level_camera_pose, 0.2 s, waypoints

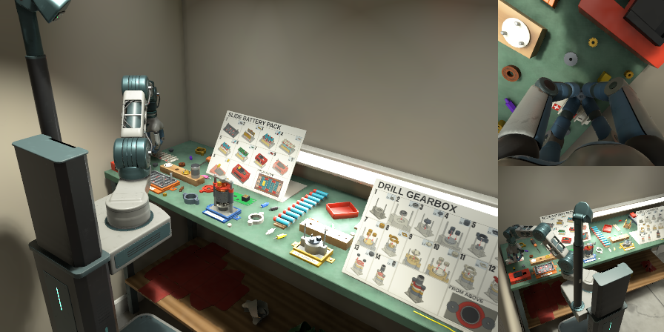R -442 718 1773, 0 100 -1, -63 1 78, 11, tips 0 -15 158, 16 0 158, 0 15 158, -15 0 158. Base. Camera 791, 1 41 91, 100 -1 0
R389679693500600499437501578011t500500500i500500500m500500500r500500500 B500500500

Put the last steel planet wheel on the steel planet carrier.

R398677686500600500437500577008t500501499i498500499m500498499r502500499 B501500500
